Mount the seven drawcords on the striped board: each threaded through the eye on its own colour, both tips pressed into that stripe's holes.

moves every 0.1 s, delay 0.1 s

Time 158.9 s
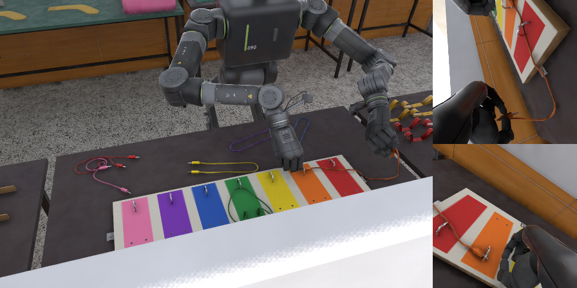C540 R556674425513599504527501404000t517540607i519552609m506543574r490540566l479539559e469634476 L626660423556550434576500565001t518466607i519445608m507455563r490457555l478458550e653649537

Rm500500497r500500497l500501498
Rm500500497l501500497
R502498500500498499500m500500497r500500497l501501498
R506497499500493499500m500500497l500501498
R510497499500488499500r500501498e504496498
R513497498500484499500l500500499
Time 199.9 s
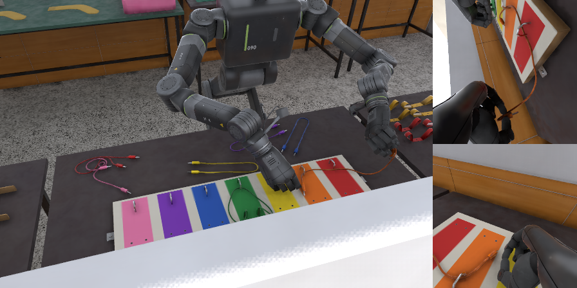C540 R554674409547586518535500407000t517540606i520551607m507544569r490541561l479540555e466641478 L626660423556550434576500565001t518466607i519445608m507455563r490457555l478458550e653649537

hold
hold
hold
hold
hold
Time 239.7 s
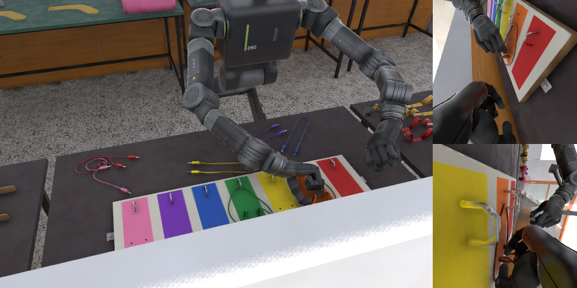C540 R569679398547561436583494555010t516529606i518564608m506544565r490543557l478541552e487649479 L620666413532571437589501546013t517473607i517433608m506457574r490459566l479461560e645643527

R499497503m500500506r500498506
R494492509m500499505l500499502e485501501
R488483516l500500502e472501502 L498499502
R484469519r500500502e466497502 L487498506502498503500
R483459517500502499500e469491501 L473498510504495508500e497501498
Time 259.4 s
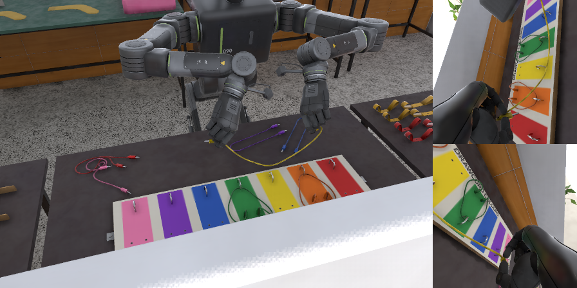C540 R503650425445584495510501401001t518535606i519556608m507545563r490542556l478542551e452604466 L577649435539588475547505588001t517465606i518444609m507455563r490457556l478458551e630611521

R554497486499494500500e551501496 L545498490490510487500
R554498486500494500500e551502499 L545500490491509488500
R554497485500494499500e550501503 L546499489491509487500
R553499486499494499500 L546499489491510487500
R552504487499494500500 L546499490490510487500
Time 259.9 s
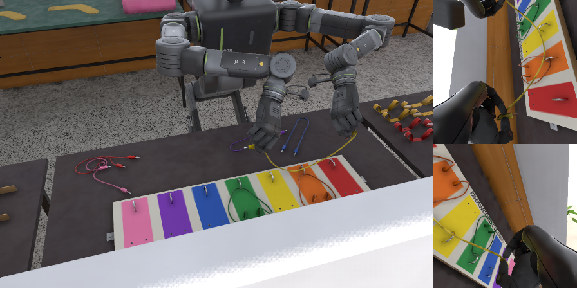C540 R528649418446584490519501402001t517534607i519555608m507545563r490543556l478542551e472604466 L598648430551574456561505579001t517465606i518444609m507455563r490457556l478458551e638613530

R545517491499494500500 L545500490491510488500
R537532495 L543501489491509488500e510502517
R522546501500497499500e523536505 L529509487492508489500
R511550505e513540503 L511519487493507491500
R504546506 L493523489496505494500t501494497i501507496
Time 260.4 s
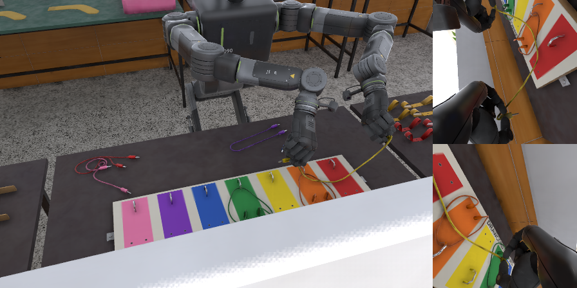C540 R550663415447584486527501404001t517534607i519555608m507545563r490543556l478542551e494617471 L621650423556553437574501567001t517465606i518444609m507455563r490457556l478458551e643616539

R502536505499500500500 L484520493
R501520504 L486511498
hold
Rt501507496
hold
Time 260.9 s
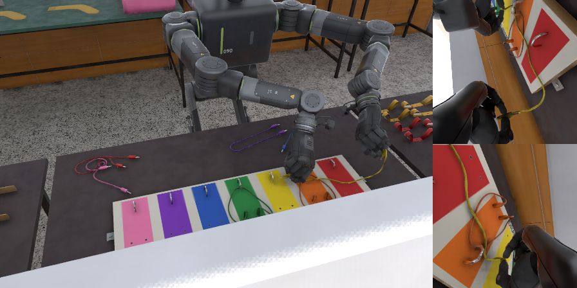C540 R551675416447584485527500404001t517534607i519555608m507545563r490543556l478542551e495623472 L617657420556550434576500565001t517465606i518444609m507455563r490457556l478458551e641621537

hold
hold
hold
R497499501 L497499500
hold
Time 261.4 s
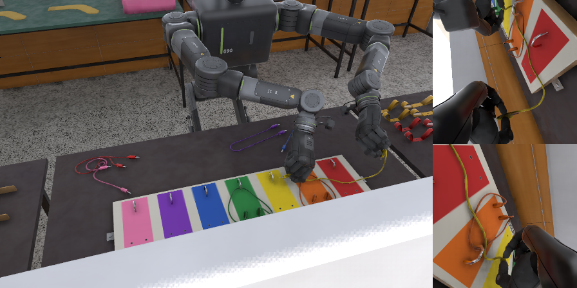C540 R551675416447584485527500404001t518534607i519555608m507545563r490543556l478542551e495623472 L617657420556550434576500565001t517465606i518444609m507455563r490457556l478458551e641621537

hold
hold
hold
R496504509
R492509517500500499500
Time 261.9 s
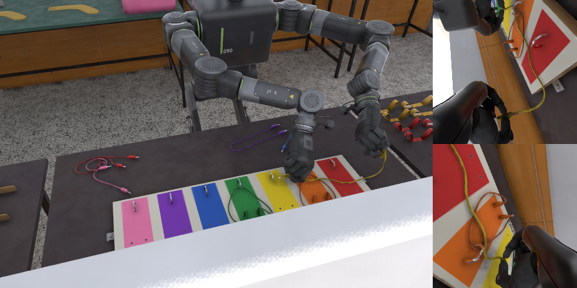C540 R551676416447584485527500404001t518534607i519555608m507545563r490543556l478542551e495623472 L616657419556550434576500565001t517465606i518444609m507455563r490457556l478458551e641621536

R487510516
R484506509
R483503502
R483502499
R484501499
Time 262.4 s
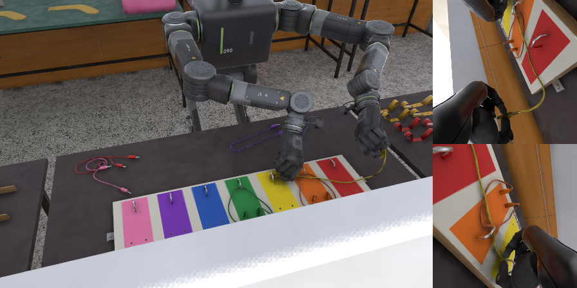C540 R544680421448584485527500404001t518534607i519555608m507545563r490543556l478542551e485626468 L616657419556550434576500565001t517465606i518444609m507455563r490457556l478458551e641621536

R486502500
R491502500
R495502500t500506497i501496498
Rt500502499i500498499
Rt500499500i500501500
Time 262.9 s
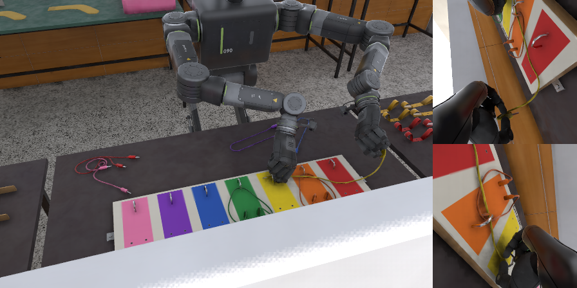C540 R540681421448584485527500404001t518534607i519555608m507545563r490543556l478542551e482626468 L616657420556550434576500565001t517465606i518444609m507455563r490457556l478458551e641621536

R498501500t500498500i500501500
Rt500497500i500502500
Rt500497501i500503500
Rt500494501i499507500m500500502r500499501l500499501
Rt499493501i499507500m500499506r500500503
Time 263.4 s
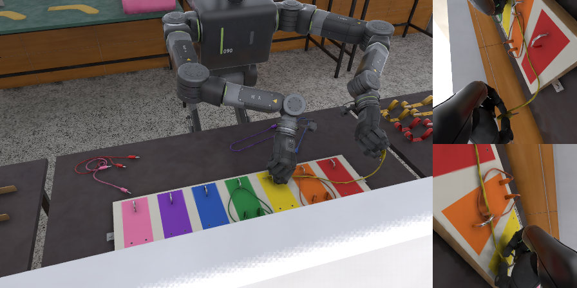C540 R540681420448584486527500404005t518532606i519558608m507545563r490543556l478542551e482626468 L616657419556550434576500565001t517465606i518444609m507455563r490457556l478458551e641621536

Rt499494500i499507500m500498507r500498506l501498505
Rt499497500i499506501m500499507r500499503l501499504
R498497500t500502500i499505501m500500505r500497504
R499487501t500504500m500501504r500498504l500500502
R499476501500500499500t500501500i500501501r500499505l500499504e499485498 L497499501
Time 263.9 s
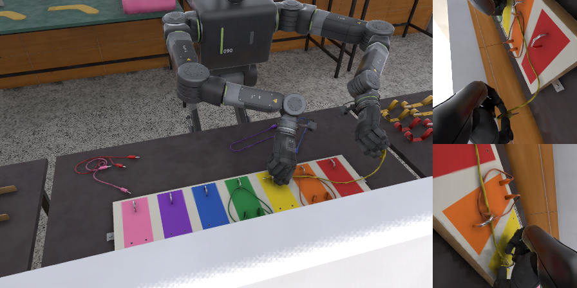C540 R540681421448584485527500404013t517527607i518565607m507543572r490540562l479540555e482626468 L616657419556550434576500565001t517465606i518444609m507455563r490457556l478458551e641621536

R496474500501500494500t500502498i500496499m499500500r500501502l500500503 L489500500
R493481499503500488500t500500499i500499500m500500501r500501501 L481501498
R490489498505500483500l500500501 L475503497
R489494498505500482500t500499501m500500501r500500501 L474503497500499500500
R489497499505500481500 L475503497
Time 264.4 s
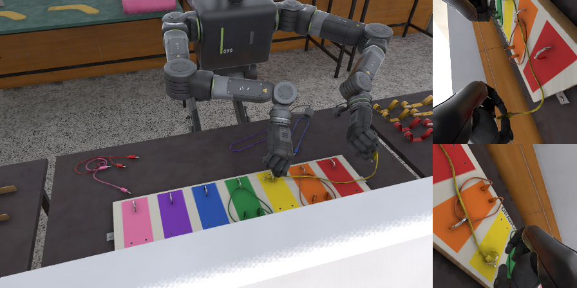C540 R538672420463592489527500404011t517528606i517565608m507543574r490540566l478539559e473622466 L609658418556550434576500565001t517465606i518444609m507455563r490457556l478458551e639623533

R490498499505500481500i500501500 L477502497
R489498498505500481500l501500500 L485501499500500499500
R489498498505500481500t500499500
R489499499505500481500e466509505
R490500499505500482500
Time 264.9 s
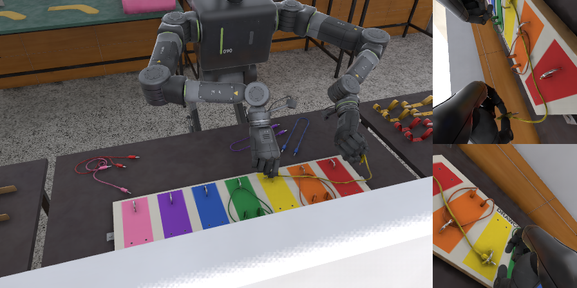C540 R535672419494600498527500404013t517528606i517567608m506543574r490540566l479539559e456627466 L602660417557550434576500565001t517465606i518444609m507455563r490457556l478458551e636625529

R491503499504500485500
R493507499503500489500 Lt501494498
R496506500501500494500
hold
hold
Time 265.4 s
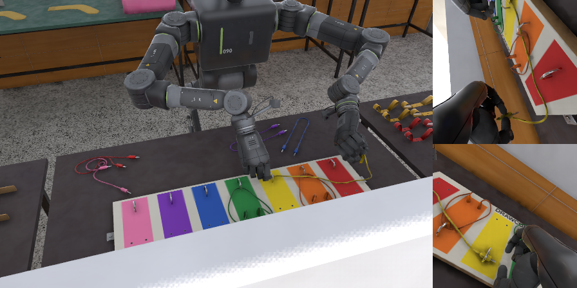C540 R532674418514599504527500404013t517527606i517567608m506543574r490540566l479539559e444632468 L602660417557550434576500565001t517466607i519444608m507455563r490457556l478458551e636625529

hold
hold
R500499501
hold
L500498501
R500498501
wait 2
R503503502502502495500
R507507503503503489500t500503499i500497499m500500499r500500499l500500499
